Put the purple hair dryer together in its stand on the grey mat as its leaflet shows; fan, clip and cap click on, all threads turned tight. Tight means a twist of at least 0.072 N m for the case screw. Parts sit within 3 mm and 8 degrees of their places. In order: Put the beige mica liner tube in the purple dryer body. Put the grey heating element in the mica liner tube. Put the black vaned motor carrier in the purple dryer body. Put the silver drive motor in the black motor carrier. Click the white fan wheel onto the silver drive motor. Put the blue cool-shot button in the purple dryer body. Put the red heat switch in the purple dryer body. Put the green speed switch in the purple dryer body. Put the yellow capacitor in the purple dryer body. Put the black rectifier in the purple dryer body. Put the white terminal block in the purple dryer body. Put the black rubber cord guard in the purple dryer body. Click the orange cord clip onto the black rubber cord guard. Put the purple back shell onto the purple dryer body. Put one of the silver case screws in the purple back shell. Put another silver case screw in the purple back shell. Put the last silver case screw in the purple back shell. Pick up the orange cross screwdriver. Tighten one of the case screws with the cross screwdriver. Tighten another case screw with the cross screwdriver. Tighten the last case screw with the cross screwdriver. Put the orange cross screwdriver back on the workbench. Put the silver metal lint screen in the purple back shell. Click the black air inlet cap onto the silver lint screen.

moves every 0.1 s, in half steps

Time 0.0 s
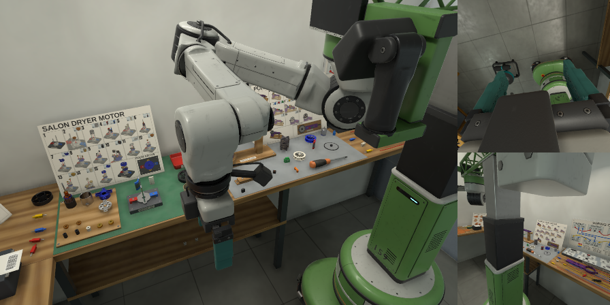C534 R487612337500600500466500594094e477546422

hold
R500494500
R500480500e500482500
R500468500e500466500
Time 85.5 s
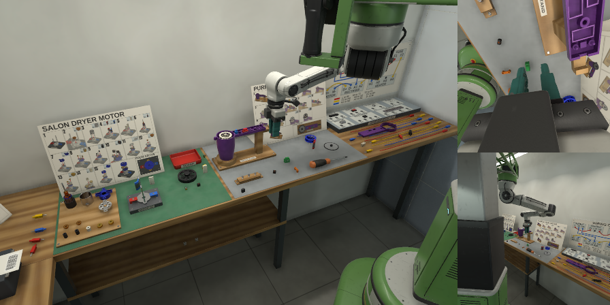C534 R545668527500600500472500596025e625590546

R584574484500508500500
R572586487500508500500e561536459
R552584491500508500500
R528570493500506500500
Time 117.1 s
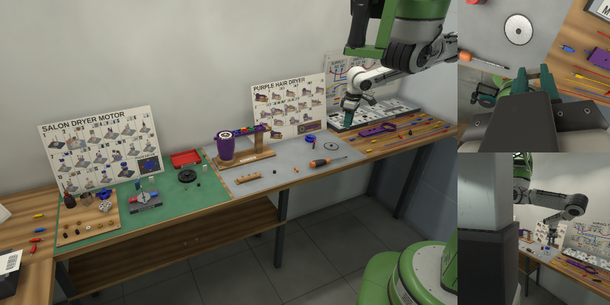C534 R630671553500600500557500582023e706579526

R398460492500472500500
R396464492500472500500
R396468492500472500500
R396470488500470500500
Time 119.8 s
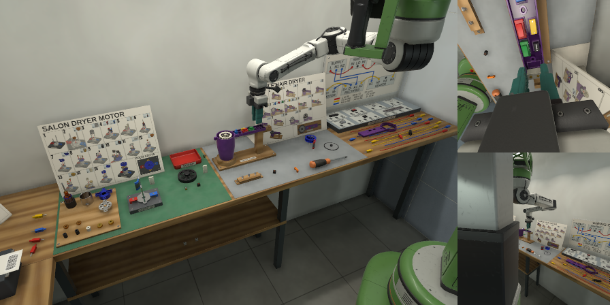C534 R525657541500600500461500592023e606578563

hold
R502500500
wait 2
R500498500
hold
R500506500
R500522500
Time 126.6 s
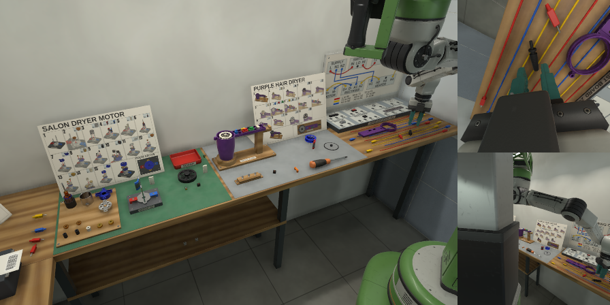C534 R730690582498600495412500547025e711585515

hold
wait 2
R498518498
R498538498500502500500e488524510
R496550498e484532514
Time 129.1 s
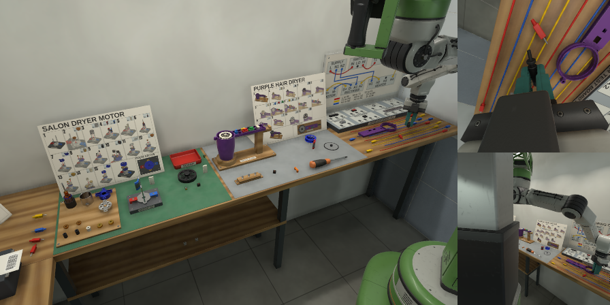C534 R721688580498600496415500552013e713579513

R402442480500510502500e516438480
R396450480500512502500e508446490
R394456482500512500500
R392464480500512500500
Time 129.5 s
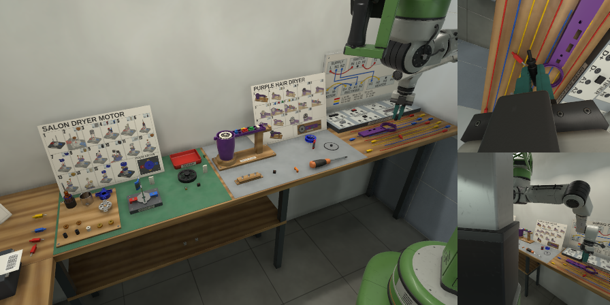C534 R700677576498600496419501559013e716567510

R390466480500510502500
R390468480500510502500
R390472480500510500500
R388474478500512500500e485490530
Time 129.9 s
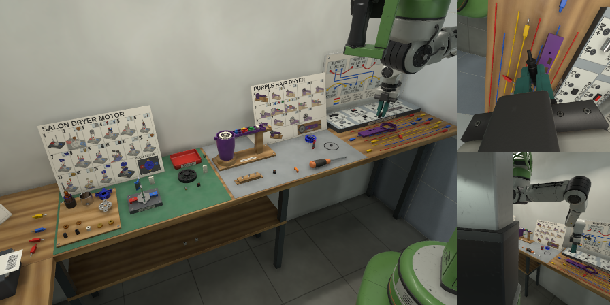C534 R677670572498600497424500565013e715563512

R388476478500512500500
R390478478500510500500
R388478480500510500500
R388480480500512500500
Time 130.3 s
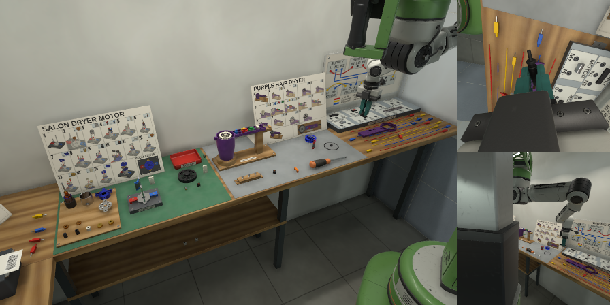C534 R653665567498600498430500571013e711563520

R388482480500512500500
R388484478500510500500
R388484478500510500500
R386484478500510500500
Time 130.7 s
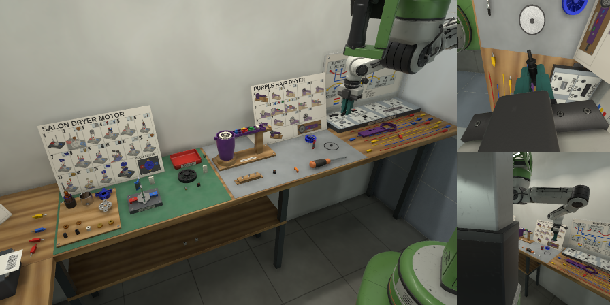C534 R629661563498600498436500576013e702568532

R386484480500510500500
R386486480502510500500
R388488478500512500500
R388488478500512500500
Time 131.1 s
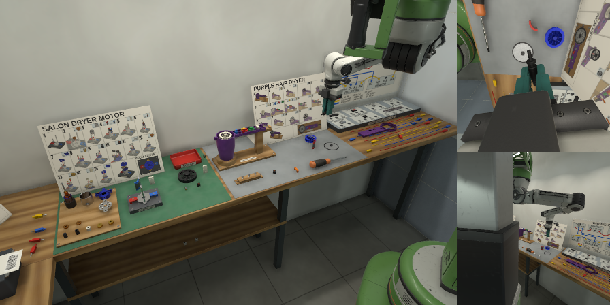C534 R605658559499600499442500581013e687574547

R388490480500510500500e399518564
R388490480502510500500
R386492478500510500500
R386492476500512500500
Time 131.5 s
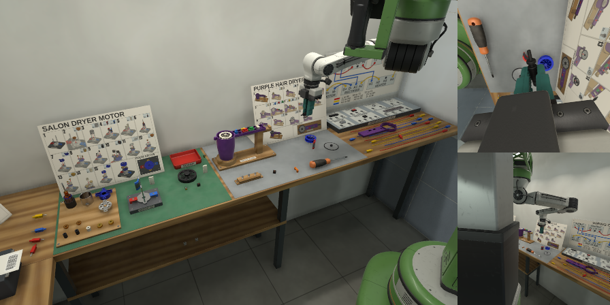C534 R581657554499600499448500586013e665578559

R386494478500512500500
R388494480502510500500
R388496480502510500500
R388500478500510500500
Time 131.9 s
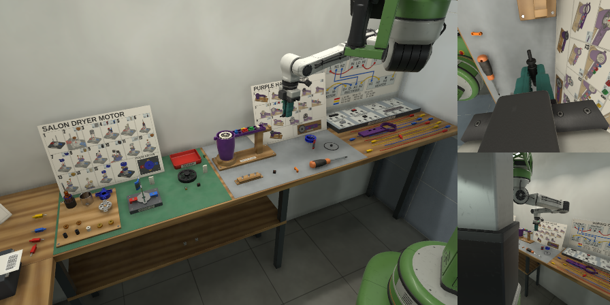C534 R557655550500600500455500590013e641583565

R392504480500510500500e388506504
R414508484500508500500e408506498
R438510489502506500500
R468514495500504502500
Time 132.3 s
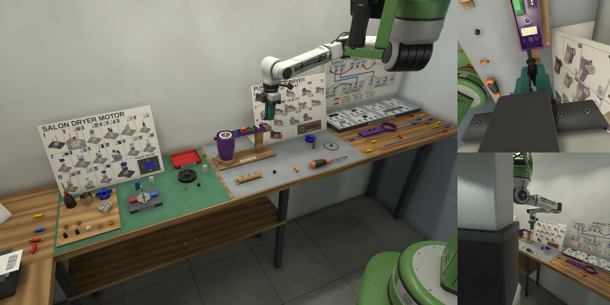C534 R538657546501600500461500592013e621585565

R490514498
R502510500
hold
hold
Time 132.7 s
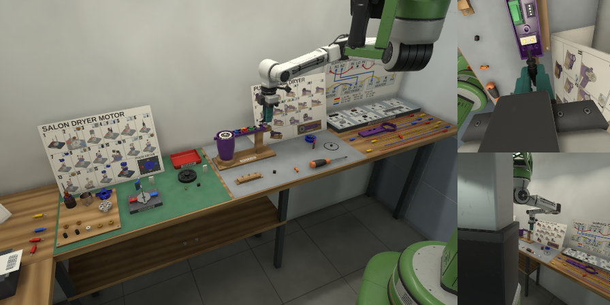C534 R537659546500600500462500592013e620586565

hold
R500512500
R500524500502500498500
R500524500
R500516502
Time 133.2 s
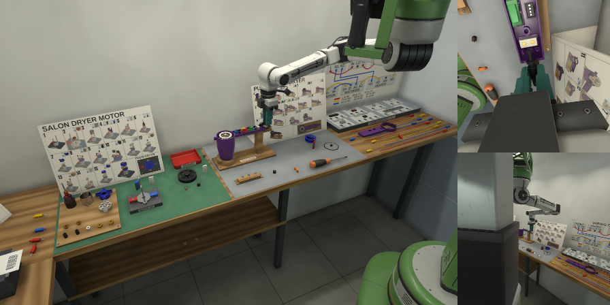C534 R537663546501600500462500592013e619588564

R500514500
R500514500
R500508500
hold
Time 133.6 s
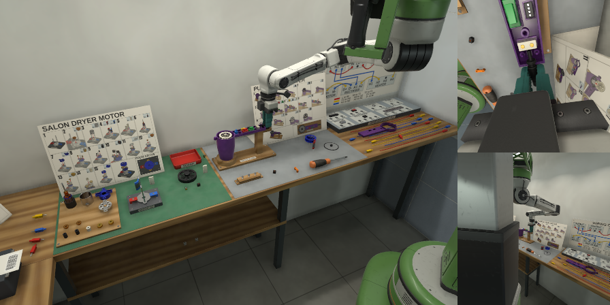C534 R537666546501600500462500592013e619590564

hold
R500500500500500500510
R500500500500500500509
hold
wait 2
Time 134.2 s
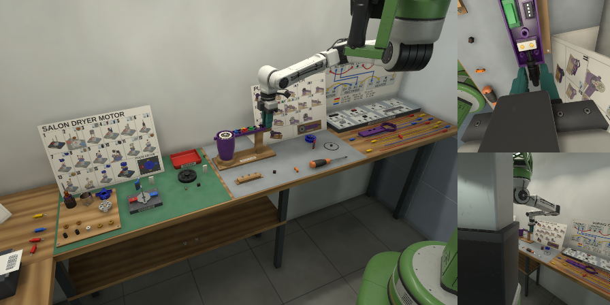C534 R537666546501600500462500592022e619590564

hold
R502490500
R502472500
R510464486
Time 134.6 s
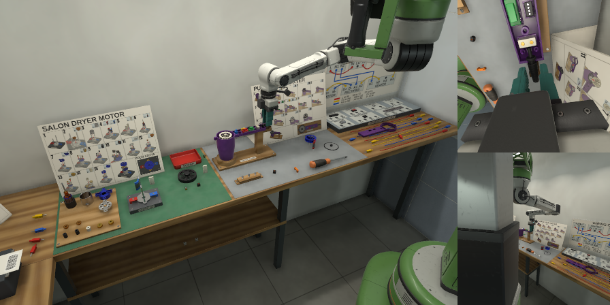C534 R537662546500600501462500592022e620589564

R527470461498502500500e520484506
R547486439500504500520e530496503
R560506423500506500500e536514499
R566526413500506500500e536532493
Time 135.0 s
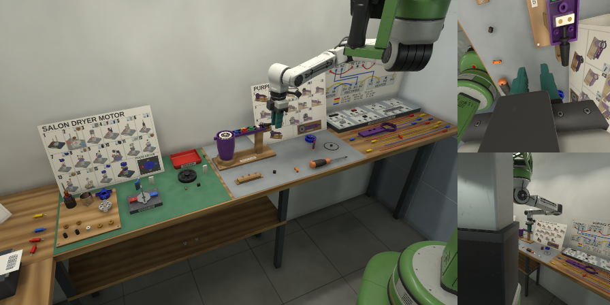C534 R548661532500600500465500594028e625588564

R566538413498506500500e532540489
R564548417498506500500
R560558421500506498500
R553570429500506498500
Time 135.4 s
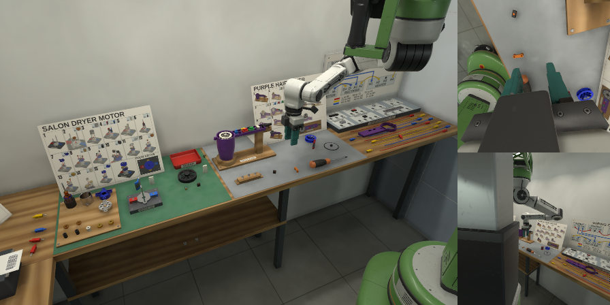C534 R561672515500600500469500595042e632598562

R545584441500506500500
R533584457
R518570476500502500500
R508546492500502500500
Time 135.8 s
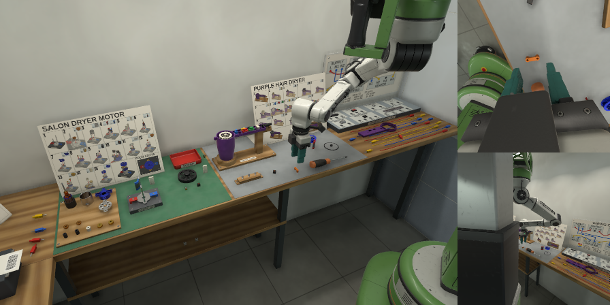C534 R566688508500600500472500596042e635610556

R504520498
R502504500
hold
hold
R498518498
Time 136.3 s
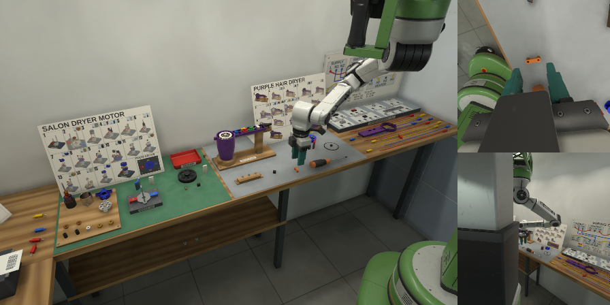C534 R567690508500600500472500596042e635612555

R498536498
R498542498
R500540500
R500532498
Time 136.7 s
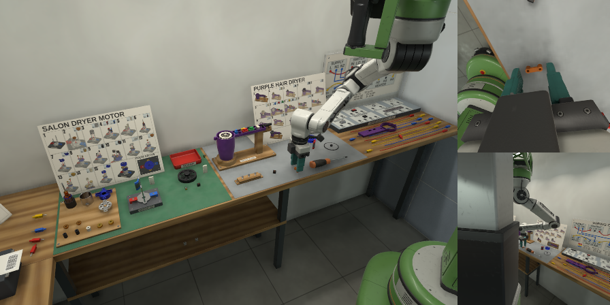C534 R566699507500600500472500596042e635616553

R500520500
R500510500
hold
hold
R500498500500500500460
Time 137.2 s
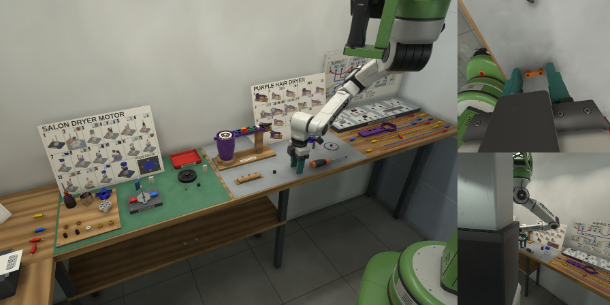C534 R566701507500600500472500596042e634617552

R500498500500500500460
R500498500500500500460
R500500500500500500460
hold
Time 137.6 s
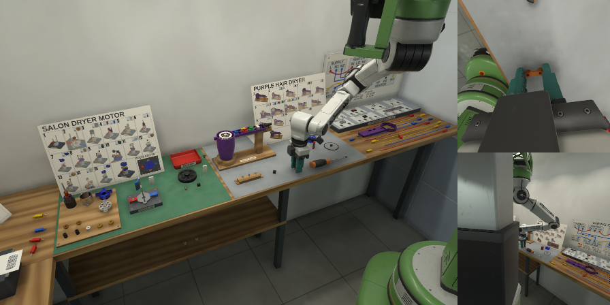C534 R566701507500600500472500596029e634617552

hold
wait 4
R498470502
R492438506500498500500
R480414520
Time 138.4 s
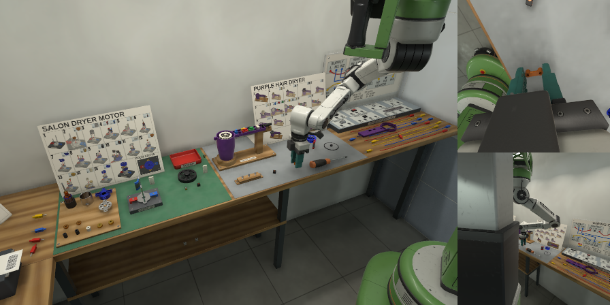C534 R565692508500600500471500596029e634614554

R467406531500496500500e479442532
R455408543500494500500
R447414551500494498500
R439422557498496500500
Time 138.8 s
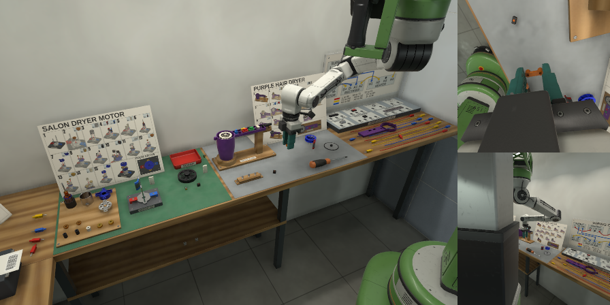C534 R555673518500600500468500595029e629602560

R433428561500496500500
R431436565500494500500
R429442567500494500500e456448511
R427448571500496500500e452452507
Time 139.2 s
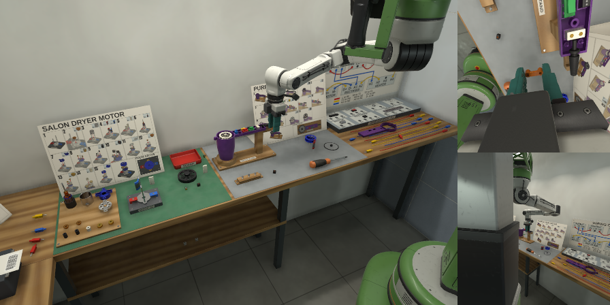C534 R541660532501600500464501593029e621591563

R427458569500496500500e452462503
R441478557500496502500e462480499
R459498541
R478510520
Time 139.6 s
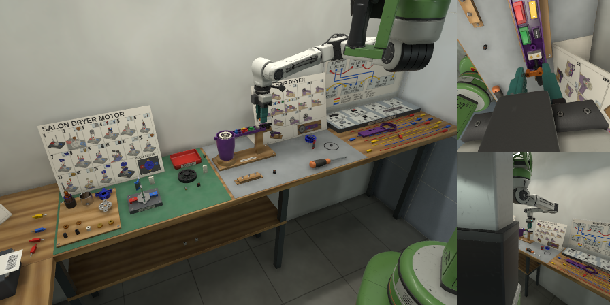C534 R529657542500600499462501593029e612586564

R492514506
R500510500
hold
hold
hold
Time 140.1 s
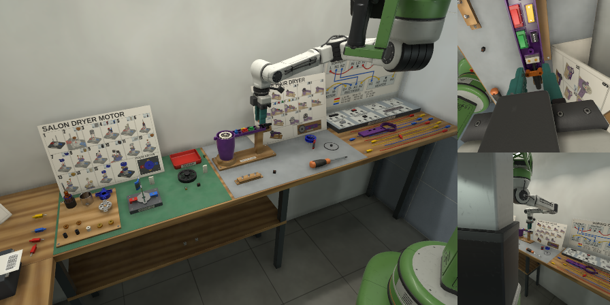C534 R529658543500600500462500593029e612587563

R502510500
R502522500502498498500
R502524500
R500518500500500500500
